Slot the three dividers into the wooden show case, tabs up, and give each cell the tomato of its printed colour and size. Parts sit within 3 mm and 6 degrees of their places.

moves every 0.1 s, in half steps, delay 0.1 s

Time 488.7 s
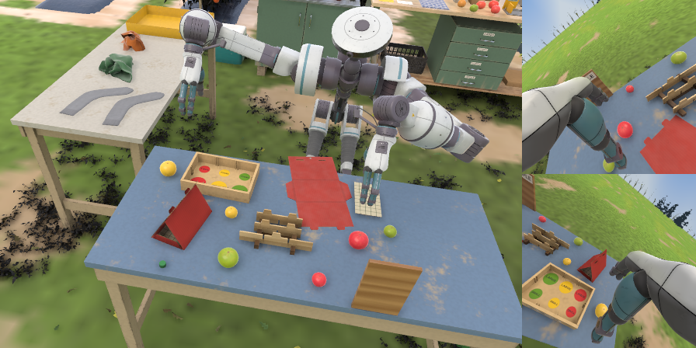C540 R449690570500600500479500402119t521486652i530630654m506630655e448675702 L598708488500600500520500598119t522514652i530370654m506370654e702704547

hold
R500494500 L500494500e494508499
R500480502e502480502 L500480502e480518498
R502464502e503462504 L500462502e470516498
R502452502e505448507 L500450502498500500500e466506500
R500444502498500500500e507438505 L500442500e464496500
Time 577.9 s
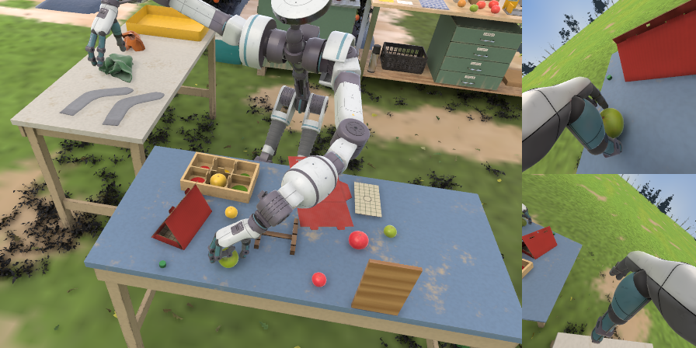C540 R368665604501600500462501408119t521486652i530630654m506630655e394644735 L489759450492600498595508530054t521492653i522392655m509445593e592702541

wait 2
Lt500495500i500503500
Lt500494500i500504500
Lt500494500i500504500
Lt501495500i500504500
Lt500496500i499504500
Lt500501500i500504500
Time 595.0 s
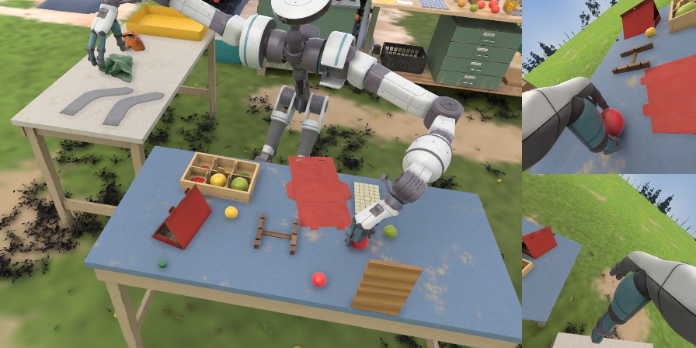C540 R368665604501600500462501408119t521486652i530630654m506630655e394644735 L601759474493600496586508551044t521487654i522400655m509446593e689696581

Lt500496500i500505500
Lt500498500i500502500
Lt501494499i501505499m500500497
Lt501491499i501508499m500501496
hold
Lt500490499i501510499m500500496
Lm500500496
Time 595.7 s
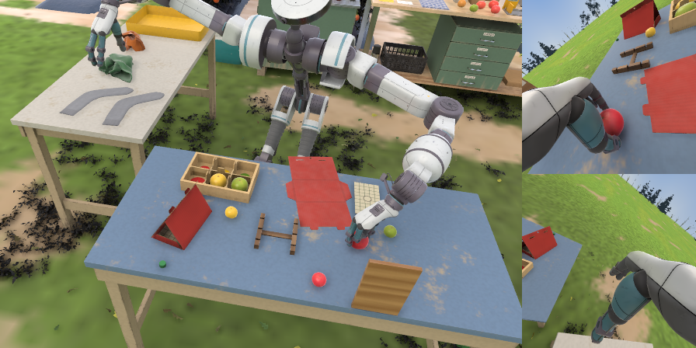C540 R368665604501600500462501408119t521486652i530630654m506630655e394644735 L601759474493600496586508551039t522485653i522404654m509447589e689696581

Lt500490499i501510499m500500496
L500492500m500500496
L500476500e502488500
L498460500m500500496e502482500
L498448500
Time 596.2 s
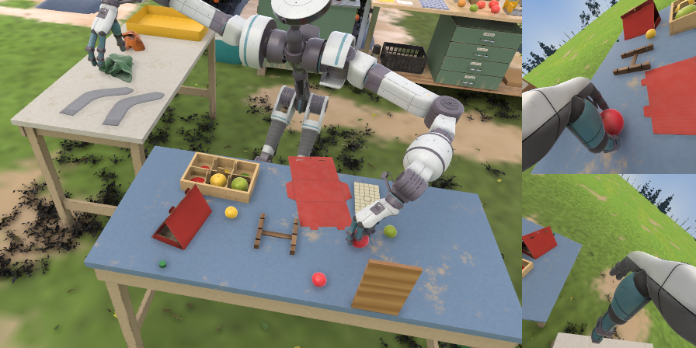C540 R368665604501600500462501408119t521486652i530630654m506630655e394644735 L601756474493600496586508551038t521483653i522405654m509446583e690695581

L489438505
L474426513i501510499m500499498
L449432522
L425456535498500500500
L410478543498500502500t501491500m500498499
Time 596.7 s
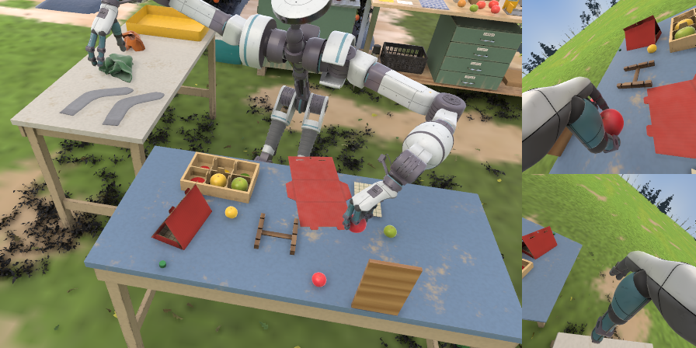C540 R368665604501600500462501408119t521486652i530630654m506630655e394644735 L593740478493600496585509551038t521483653i522405654m509446579e689692580

L404488545e482496480
L404492543e481494477
L406492543500500502500
L406494545
L404494545500500502500
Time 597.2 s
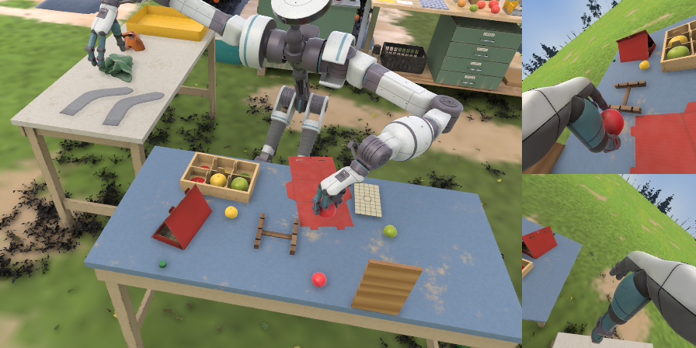C540 R368665604501600501462501408119t521486652i530630654m506630655e394644735 L565737491492600495585510551039t522484653i522405654m509444578e683692573

L406494545500500504500
L406494545e464504467
L406494545498500502500e458504465
L404492545498500502500e452504462
L406492545e450504462
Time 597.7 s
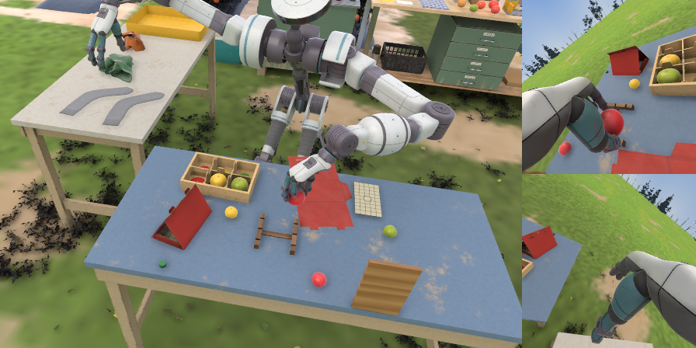C540 R368665604501600501462501408119t521486652i530630654m506630655e394644735 L542736502490599494585512552039t522484653i522405654m509444578e675693566

L406492545500498502500
L406494545
L406494545498500502500
L406494545498500502500e430506461
L404492545e426504461
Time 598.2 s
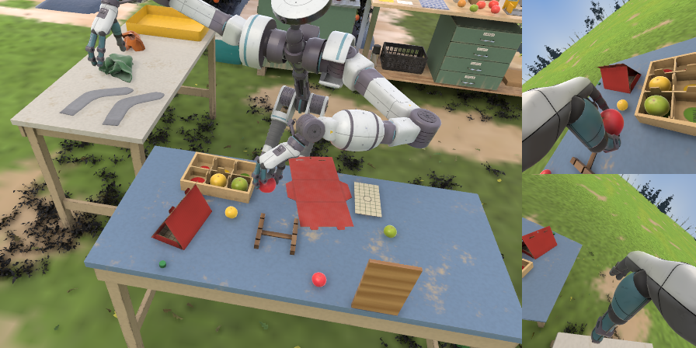C540 R368665604501600501462501408119t521486652i530630654m506630655e394644735 L514734515489599493584513552039t522484653i522405654m509444578e655696553

L404492545498500502500e420502462
L406494545498500504500
L406492543
L406494545
L406494545498498502500e406502475
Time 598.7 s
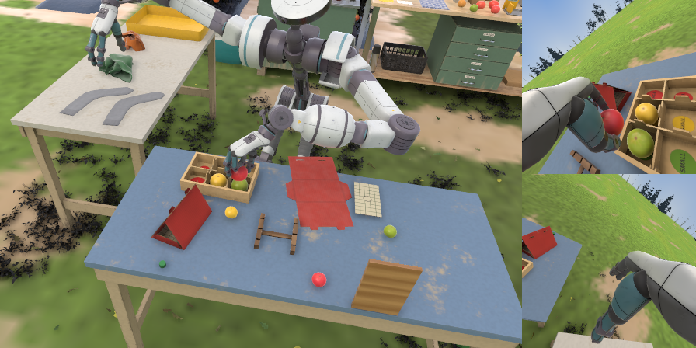C540 R368665604500600501462501408119t521486652i530630654m506630655e394644735 L491732526487599492584515552039t522484653i522405654m509444578e637698546

L406498545e406500479
L406506545e405506482
L408516545500500502500e405514488
L412520542e412516493
L421526539e418520498
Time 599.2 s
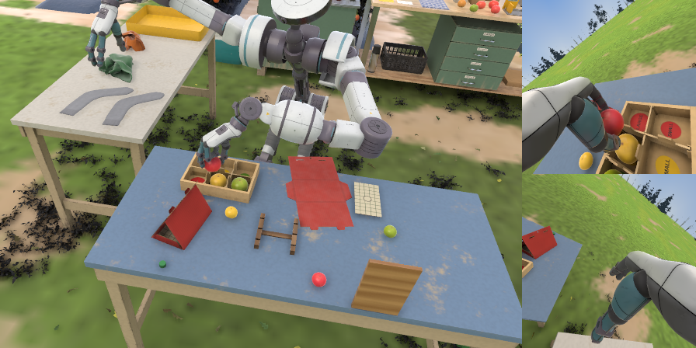C540 R368665604501600501462501408119t521486652i530630654m506630655e394644735 L465734538486599491583516553039t522484653i522405654m509444578e611700541

L438528531e437518500
L455520521
L475510509498500502500
L491504505
hold
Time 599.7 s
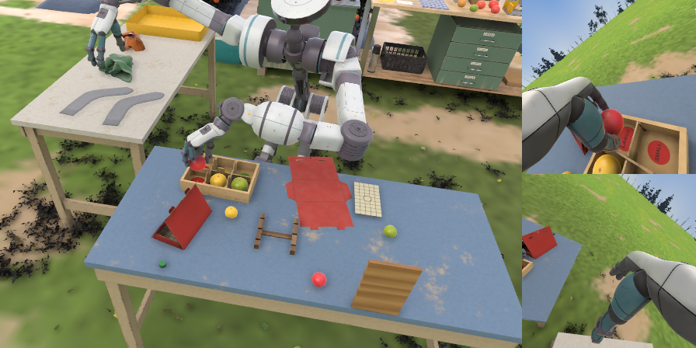C540 R368665604501600500462501408119t521486652i530630654m506630655e394644735 L453740544486599491583517553039t522484653i522405654m509444578e595703541

hold
hold
hold
L498512496
L497524492
L495536491
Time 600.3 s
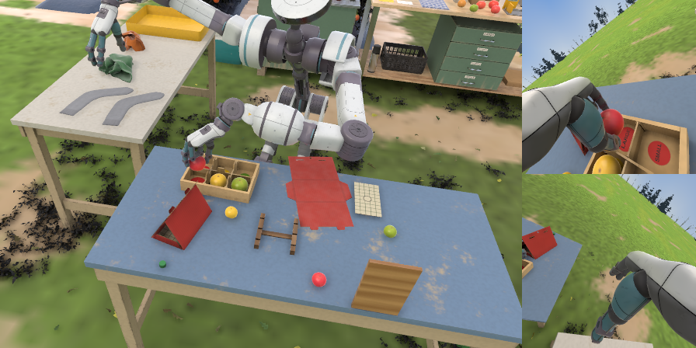C540 R368665604501600500462501408119t521486652i530630654m506630655e394644735 L453740544486599491583517553039t522484653i522405654m509444578e595704541

L497542492502498500500
L498542496
L500536500e502516504
L500528502e500510502
L500518500
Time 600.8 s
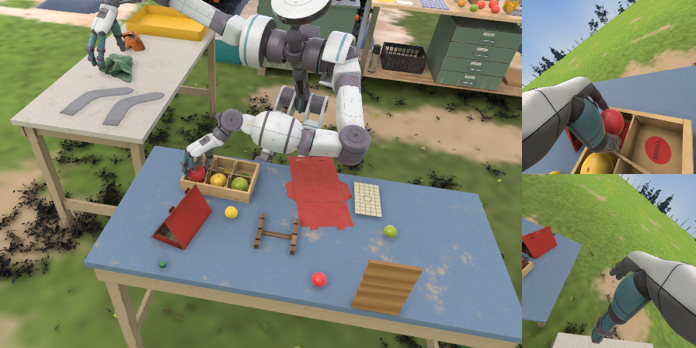C540 R368665604501600500462501408119t521486652i530630654m506630655e394644735 L452752543486599492583516554039t522484653i522405654m509444578e595710543

L500510500
L500502500
hold
hold
hold
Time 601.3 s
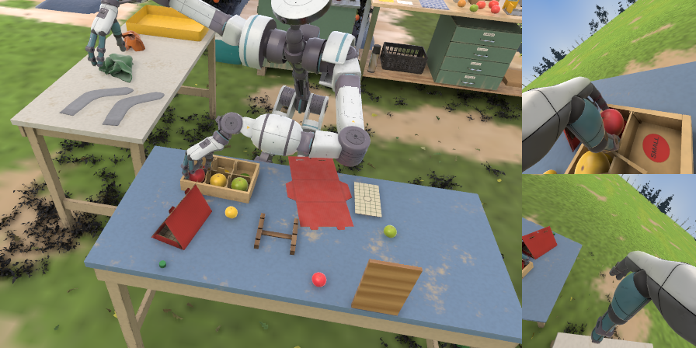C540 R368665604501600500462501408119t521486652i530630654m506630655e394644735 L452754543486599491583517554039t522484653i522405654m509444578e595711543

L500500500t500495500i501505500
Lt501500500i500501500
L500498500t500501500i500499500
L500492500
L500486500t500501500i500499500
L500484500
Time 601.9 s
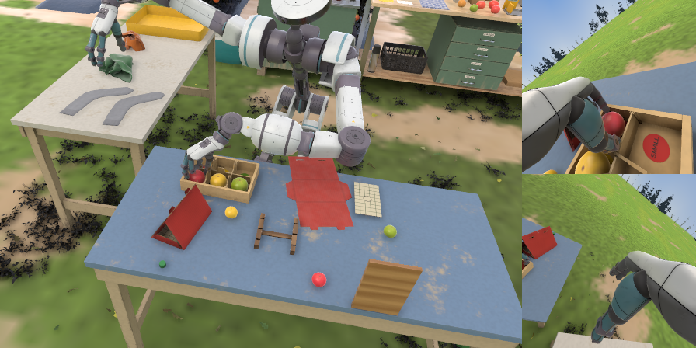C540 R368665604501600500462501408119t521486652i530630654m506630655e394644735 L452753543486599491583517554041t522485653i522404655m509444578e595711543

L500486500i500499500m500500502
Lt500499500i500499500
Li500498500m500501504
Lt500498500m500501506
Lm500500507
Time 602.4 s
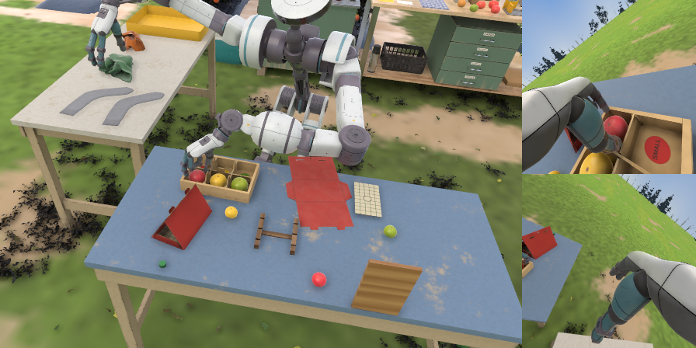C540 R368665604501600500462501408119t521486652i530630654m506630655e394644735 L452751543486599491583517554042t522485653i522403655m509444581e595710542

Lm500501506
hold
hold
L502502498502500496500t499497500i499503500m500500504
L502504498505500493500t500495500i500505500m500500504
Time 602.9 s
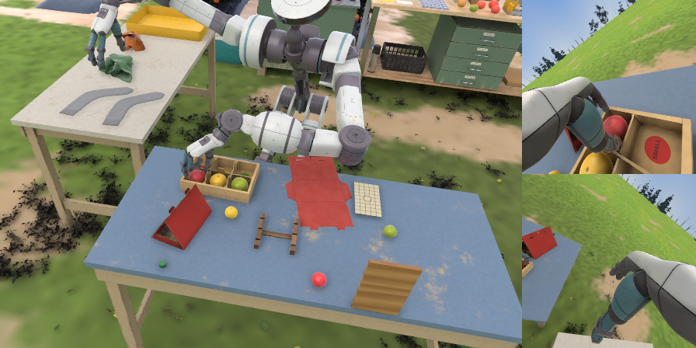C540 R368665604501600500462501408119t521486652i530630654m506630655e394644735 L452751543486599492583516554041t522484654i522402655m509446589e595710542

L500506498505500491500t499495500i500505500
L500508498505500491500t500495500i501505500
L500508498505500491500t500501500i501505500
L502508498505498493500t500503500i500505500
L502506498503498494500t500497500i500503500
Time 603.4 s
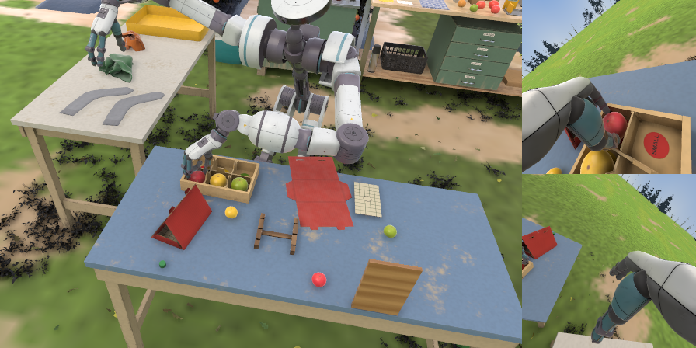C540 R368665604501600500462501408119t521486652i530630654m506630655e394644735 L452752542494600496584508554033t521479654i522408655m509446593e592708542

Lt500493499i500505499m500500497
Lt500492499m500501496
Lt500492499i501506499
Lm500500496
Lm500500496
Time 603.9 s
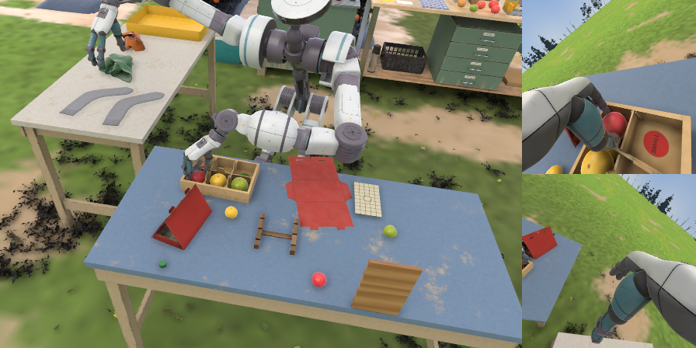C540 R368665604501600500462501408119t521486652i530630654m506630655e394644735 L453752542496600497583505555031t521479653i522409654m509447589e591707542

Lm500500496
hold
L500502500m500499497
hold
hold
L498502504
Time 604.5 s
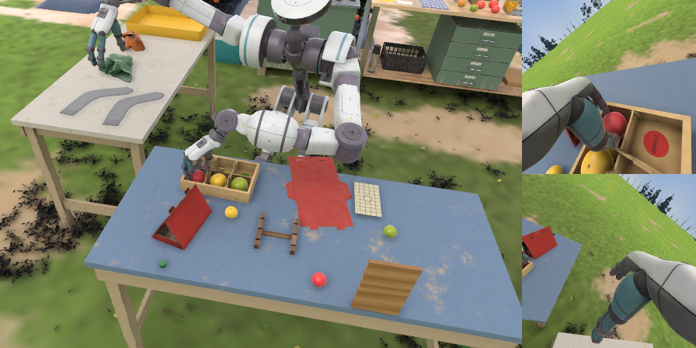C540 R368665604501600500462501408119t521486652i530630654m506630655e394644735 L453752542496600497583505555032t521479653i522409654m509446583e591707542

L495502505
L496502503
hold
hold
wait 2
Lt501497500i500503500
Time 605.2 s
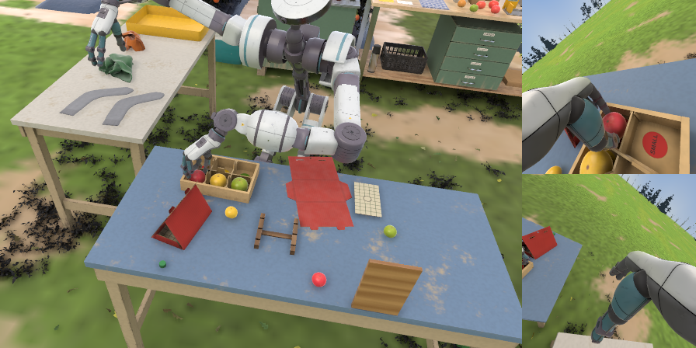C540 R368665604501600500462501408119t521486652i530630654m506630655e394644735 L452752543496600497583505555032t521479653i522409654m509445582e590707542

Lt500501500i500501500
Li500499500
hold
Lt500501500i500499500
Li500499500
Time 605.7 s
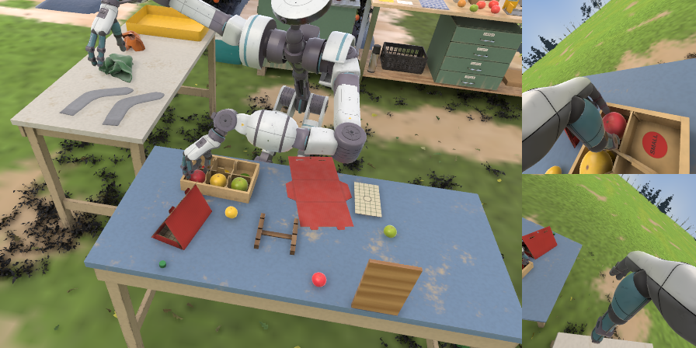C540 R368665604501600500462501408119t521486652i530630654m506630655e394644735 L452753543496600497583505555034t520481653i522407654m509445582e590707542

L498498500
L500494500
L500488500t501499500e500488498
L500484500m500500501e500486498
L500486500t501498500i500499500m500500505e500490498
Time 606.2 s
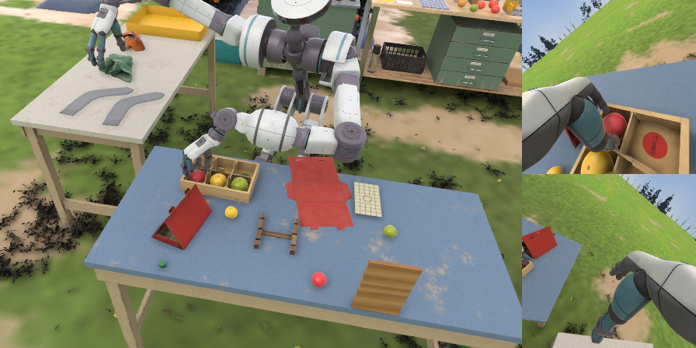C540 R368665604501600500462501408119t521486652i530630654m506630655e394644735 L452751543496600497583505555035t520481653i522407654m509445582e590706542

Li500498500m500500507
Lm500500507
Lm500500505
Lm500500503
Lm500500502
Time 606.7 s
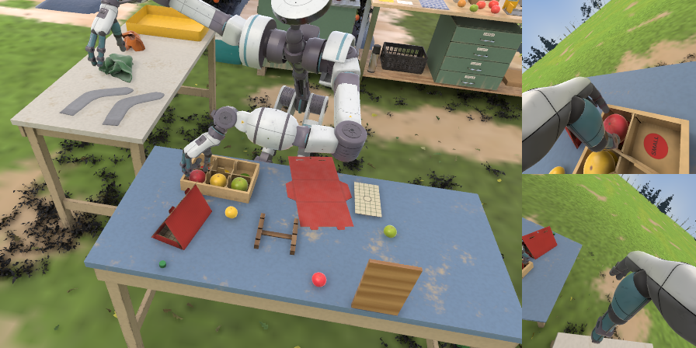C540 R368665604501600500462501408119t521486652i530630654m506630655e394644735 L452750543496600497583505555035t521480653i522405654m509446592e590705542

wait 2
L500478500t501501500i500498500
L500452500
L498424500t500501500e495456493
L500408500500498500500e493446493
L500396500500496500500e489444495
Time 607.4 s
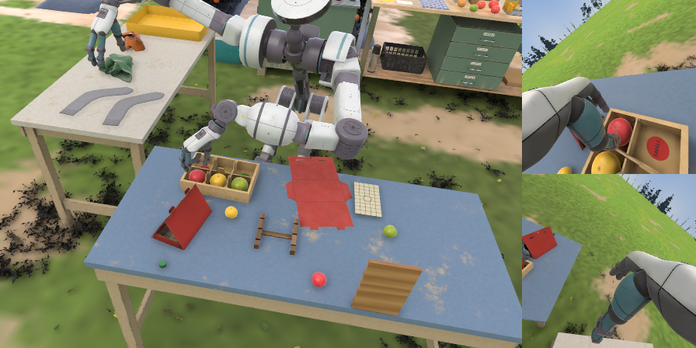C540 R368665604501600500462501408119t521486652i530630654m506630655e394644735 L452741543496600497583505555036t522481653i522403654m509446593e590700541

L502396496502494500500e486442496
L512402483502494498500e500442496
L528414467500492498500e519452496
L549448445500492500500e541474497
L565480429500492500500e561494497
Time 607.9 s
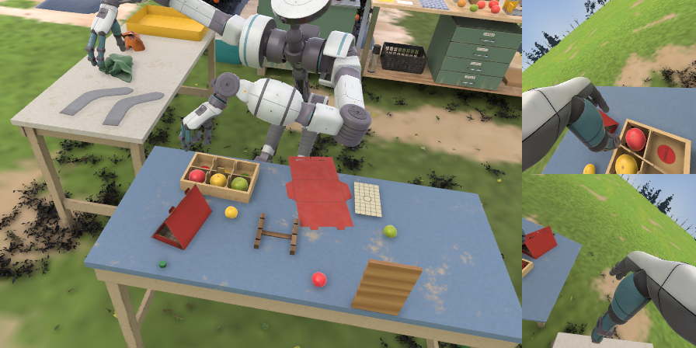C540 R368665604501600500462501408119t521486652i530630654m506630655e394644735 L456713538496600497580505560036t521481653i522403654m509446593e593685540

L572504420500492500500e571506499
L572512420500492500500e566510502
L570516422502490500500e566510504
L570522424500490500500
L565544431500492498500
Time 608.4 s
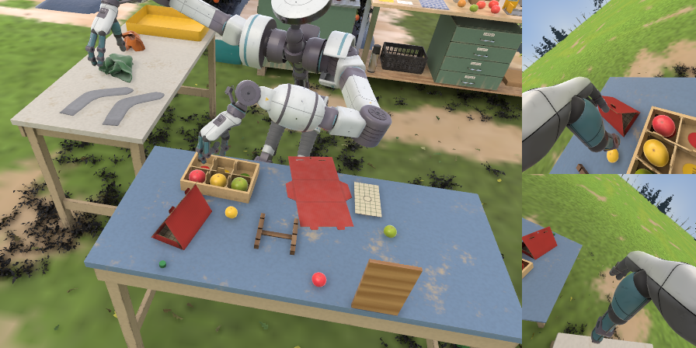C540 R368665604501600500462500408119t521486652i530630654m506630655e394644735 L473713519496600498575505566036t521481653i522403654m509446593e607686540

L556558440500492500500
L540582454500492500500e537538509
L528594469500492500500e527538507
L516598482500494500500
L511594489500496500500
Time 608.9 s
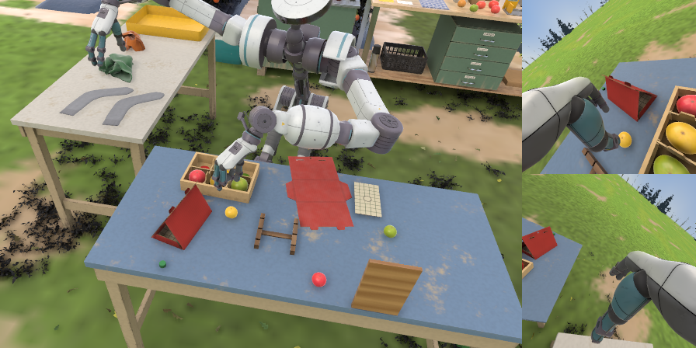C540 R368665604501600500462501408119t521486652i530630654m506630655e394645735 L486731505497600498570504571036t521481653i522403654m509446593e619695542

L507576495
L506556497498498500500
L502528498
L500510500
hold
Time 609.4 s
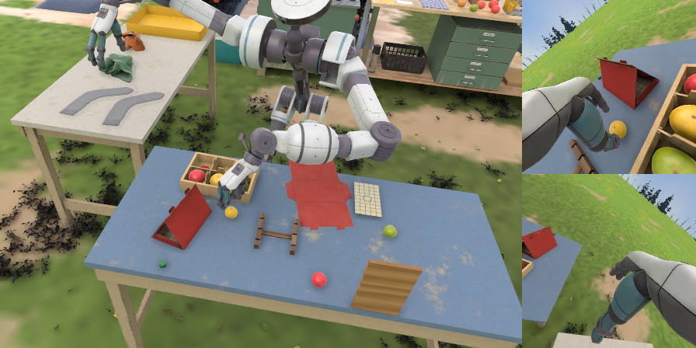C540 R368665604501600500462501408119t521486652i530630654m506630655e394645735 L488749503497600497568504573036t521481653i522403654m509446593e622705543

hold
hold
L502522496e502504502
L503542494e503512504
L502550496e500518504
L502544498
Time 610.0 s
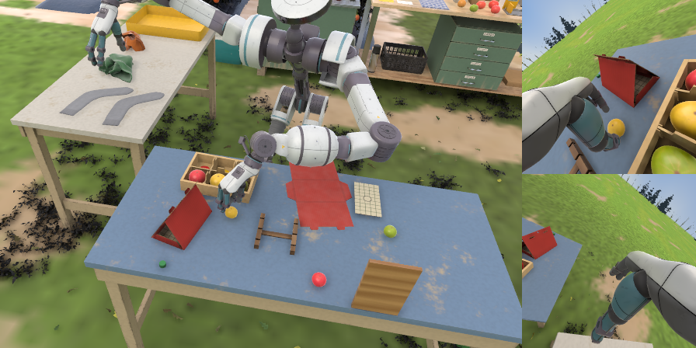C540 R368665604501600500462501408119t521486652i530630654m506630655e394644735 L488755502497600497568504573036t521481653i522403654m509446593e622707544

L500526500
hold
hold
hold
hold
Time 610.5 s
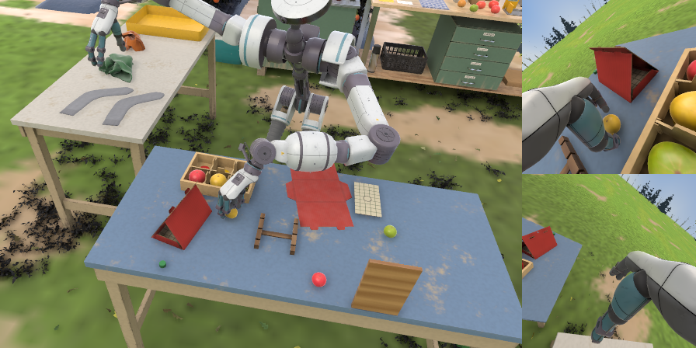C540 R368665604501600500462501408119t521486652i530630654m506630655e394644735 L489759502497600497568504573036t521481653i522403654m509446593e622709544

hold
Lt500496500i500503500
Lt500495500i500505500
Lt500495500
Lt500496500i500505500
Lt500496500i501504500
Lt500496500i501504500
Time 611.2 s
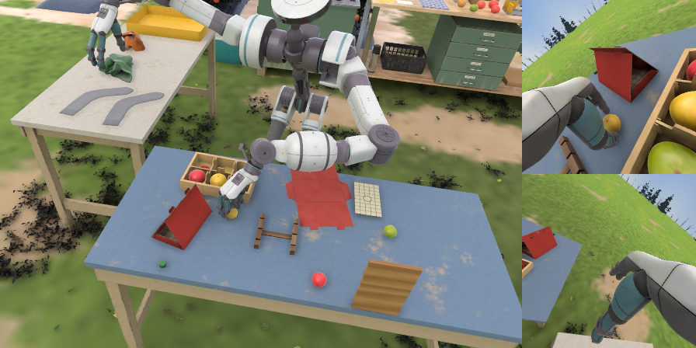C540 R368665604501600500462501408119t521486652i530630654m506630655e394644735 L489759502497600497568504573028t521475653i522409655m509446593e622709544

Lt500496500i500504500
Lt500496500i500504500
Lt500496500i500504500
Lt500498499i500502499
Lt500495499i501505499m500500497
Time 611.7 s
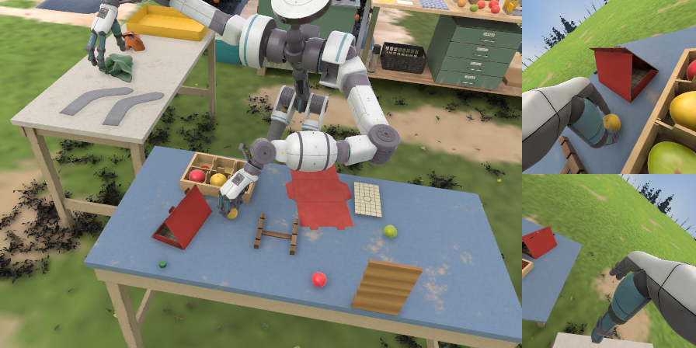C540 R368665604501600500462501408119t521486652i530630654m506630655e394644735 L489759502497600497568504573022t521471654i522413655m509446593e622709544

Lt500491498i501508498m500501496
hold
Li501508499m500500496
Li501508499m500500496
Lt501492499m500500496
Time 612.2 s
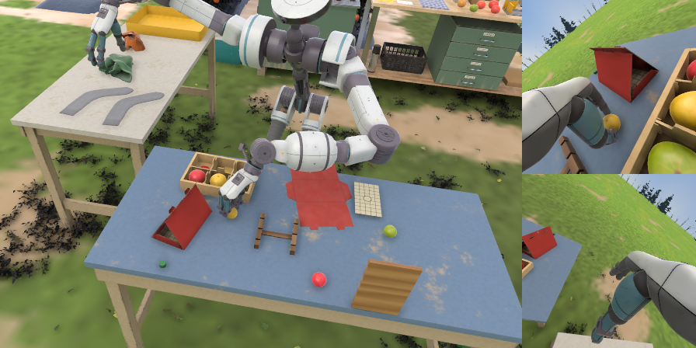C540 R368665604501600500462501408119t521486652i530630654m506630655e394644735 L489759502497600497568504573020t521470653i522414654m509446586e622709544

L500492500t501491498i501509498m500500496
L500476498
L500460498m500500496
L500448500500498498500
L506436513500500498500e505466495
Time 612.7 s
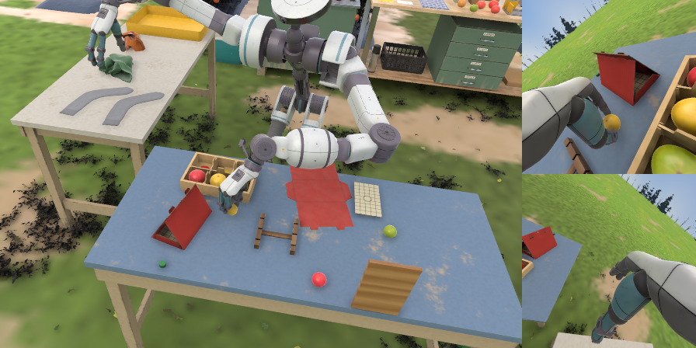C540 R368665604501600500462501408119t521486652i530630654m506630655e394644735 L489752502497600497568504573019t521470653i523415654m509446581e622706544

L514422530500504500500m500499498e521458496
L530428552500506500500e536466502
L541448576500508500500e551480510
L535468591502512500500e547488512
L516478601502514498500e526490505
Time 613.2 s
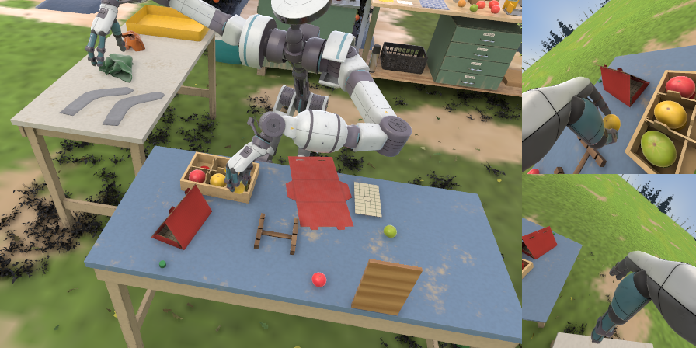C540 R368665604501600500462501408119t521486652i530630654m506630655e394644735 L495737515497600496572505570020t521470653i523415654m509445579e629699544

L482482599502514498500e493490495
L447484588502514498500
L430492582502514498500
L431506584500512498500
L445518586500512500500e439510491
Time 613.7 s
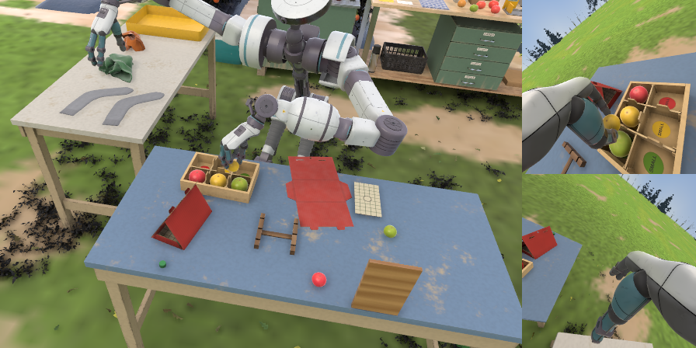C540 R368665604501600501462501408119t521486652i530630654m506630655e394644735 L484734542497600497580504559020t521470653i523415654m509445579e620698542

L459526586502510500500e452514494
L475528574502506500500e464518498
L485524555e476516499
L492516533500502500500
hold
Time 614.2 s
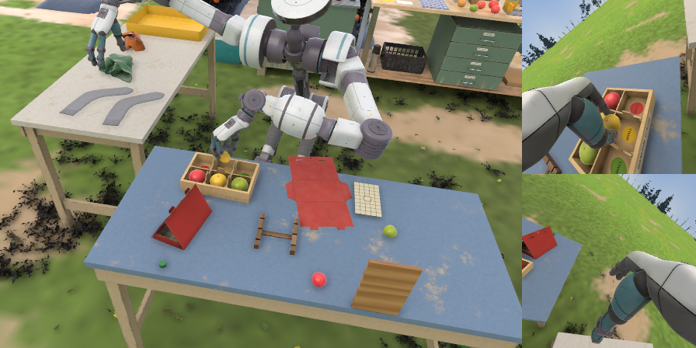C540 R368665604501600500462501408119t521486652i530630654m506630655e394644735 L478740558497600498583503555020t521470653i523415654m509445579e612701541

hold
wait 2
L500500500
hold
hold
L500514502500500502500
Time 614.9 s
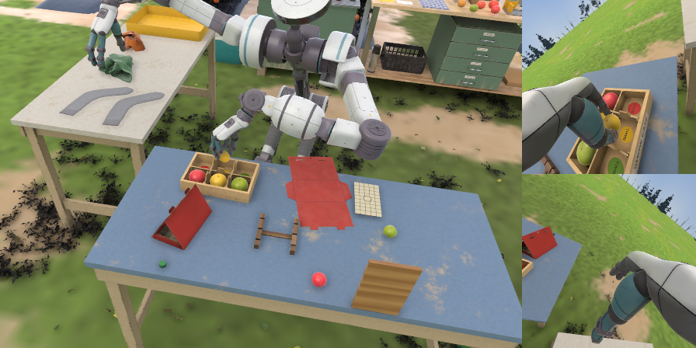C540 R368665604501600500462501408119t521486652i530630654m506630655e394644735 L478740559497600498584503555020t521470653i523415654m509445579e611702541

L500530502
L500544502500500502500
L500550502
L500550500
L500546500e505520505
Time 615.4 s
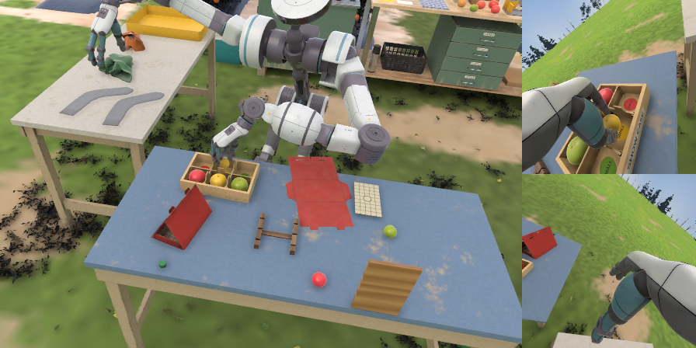C540 R368665604501600500462501408119t521486652i530630654m506630655e394644735 L477750560496600498583504555020t521470653i523415654m509445579e612708543

L500534500
L500524502
L500512502t502491499m500499500
hold
hold
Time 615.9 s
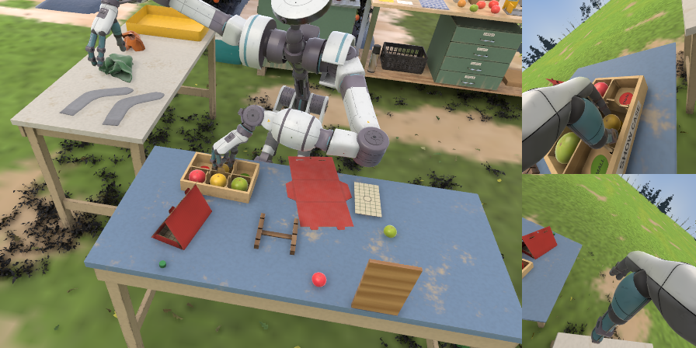C540 R368665604501600500462501408119t521486652i530630654m506630655e394644735 L477757560496600498583505555020t522470653i523415654m509444579e613712544

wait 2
L500500500t500495499i500504499
Lt499500500i500501500
Lt500501500i500499500
Lt500501500
Lt500501500i500499500
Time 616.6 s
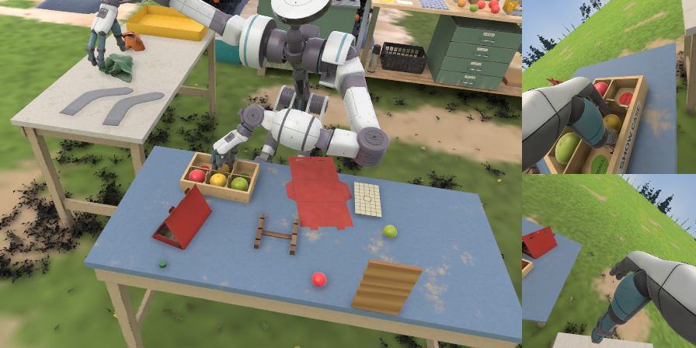C540 R368665604501600500462501408119t521486652i530630654m506630655e394644735 L477757560496600498583505555022t522471653i522413654m509444579e613712544

hold
L500498500
L500492500
L500488500
L500484500t500501500m500501502
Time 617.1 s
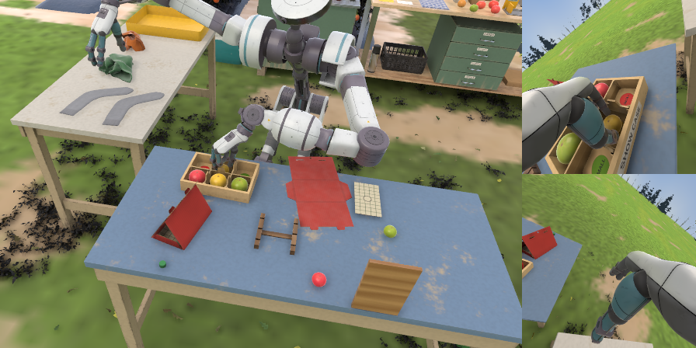C540 R368665604501600500462501408119t521486652i530630654m506630655e394644735 L477756560496600498583505555023t522472653i522413654m509444579e613711544

L500486500m500501507
Li500499500m500502509
Lm500501509
Lm500500507
hold
